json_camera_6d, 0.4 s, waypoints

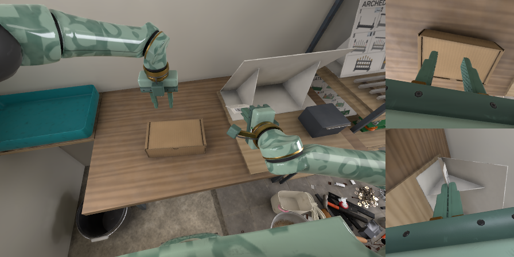R 165 -51 520, -10 -50 86, -6 -86 -51, 0. L -102 -85 575, -1 58 81, 100 -2 2, 40. Base. Head -9 54. Camera 585, 0 -58 -81
{"right": {"position": [0.165, -0.051, 0.520], "rotation": [-0.993, 0.100, -0.061, -0.055, -0.858, -0.510], "gripper": 0.000}, "left": {"position": [-0.102, -0.085, 0.575], "rotation": [-0.031, -0.812, 0.583, 0.999, -0.022, 0.023], "gripper": 0.040}, "base": [0.000, 0.000, 0.000], "head": [-0.151, 0.950]}

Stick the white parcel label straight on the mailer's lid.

{"right": {"position": [0.021, -0.016, 0.530], "rotation": [-0.995, 0.082, -0.049, -0.041, -0.837, -0.546], "gripper": 0.000}, "left": {"position": [-0.102, -0.085, 0.575], "rotation": [-0.031, -0.812, 0.583, 0.999, -0.023, 0.022], "gripper": 0.040}, "base": [0.000, 0.000, 0.000], "head": [-0.152, 0.950]}
